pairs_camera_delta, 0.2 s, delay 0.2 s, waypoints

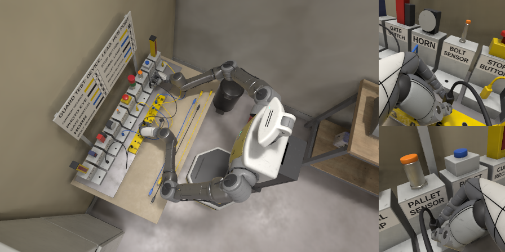R -269 -299 1663, -71 49 50, -44 -87 23, 2, tips 16 36 134, 18 60 136, 7 48 68, -11 47 60. L -302 -17 1562, -29 -41 87, 95 -23 21, 2, tips 16 -36 134, 18 -61 135, 7 -49 68, -11 -47 60. Base. Camera 1580, 10 -33 -94

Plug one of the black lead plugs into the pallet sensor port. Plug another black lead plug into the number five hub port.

R: position x=+1 y=+4 z=+11 rotation rx=+0.0 ry=+0.0 rz=+0.0 grip=-2 thumb thumb_x=+4 thumb_y=+35 thumb_z=-16 index index_x=+6 index_y=-34 index_z=-18 middle middle_x=+0 middle_y=+0 middle_z=+0 ring ring_x=+0 ring_y=+0 ring_z=+0 | L: position x=+1 y=+3 z=+12 grip=-2 thumb thumb_x=+5 thumb_y=-31 thumb_z=-13 index index_x=+5 index_y=+31 index_z=-16 middle middle_x=+0 middle_y=+0 middle_z=+0 ring ring_x=+0 ring_y=+0 ring_z=+0 | base forward=+0 left=-1 turn_left=+0.0
